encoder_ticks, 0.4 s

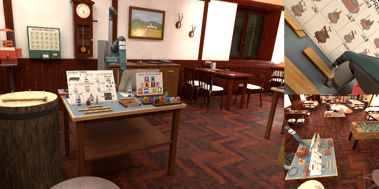R joints 63 64 98 -20 -11, 332 -510 785, -9 -7 -99, 59 -81 0, 19, tips 15 23 124, 15 71 125, 6 43 74. Torso joints 724. Base. Camera 790 -2731 1311, -12 96 -25, 99 14 5
2762,2781,3165,1818,1920,19,15,23,124,15,71,125,6,43,74,724,0,0,2048

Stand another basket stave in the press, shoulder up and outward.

2762,2782,3165,1818,1921,10,15,30,125,15,64,126,6,44,74,724,0,0,2048
